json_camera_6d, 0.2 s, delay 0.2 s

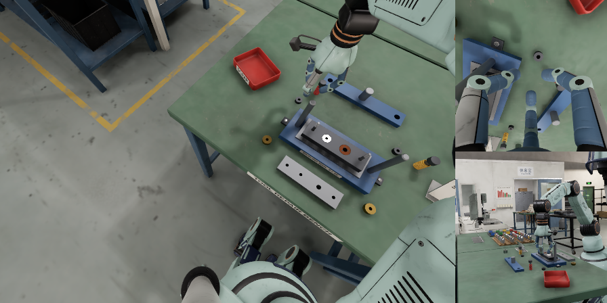R 241 -182 541, 0 36 93, 72 -65 25, 36, tips 0 -27 147, 23 13 147, -22 13 146. Base. Camera 534, 0 -36 -93
{"arm": {"position": [0.241, -0.182, 0.541], "rotation": [-0.695, -0.672, 0.257, 0.719, -0.648, 0.251], "gripper": 0.036, "thumb": [0.000, -0.027, 0.147], "index": [0.023, 0.013, 0.147], "middle": [-0.022, 0.013, 0.146]}, "base": [0.000, 0.000, 0.000]}

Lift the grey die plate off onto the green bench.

{"arm": {"position": [0.278, -0.124, 0.475], "rotation": [-0.739, -0.628, 0.244, 0.674, -0.687, 0.270], "gripper": 0.088, "thumb": [0.000, -0.052, 0.147], "index": [0.045, 0.026, 0.147], "middle": [-0.045, 0.026, 0.147]}, "base": [0.000, 0.000, 0.000]}
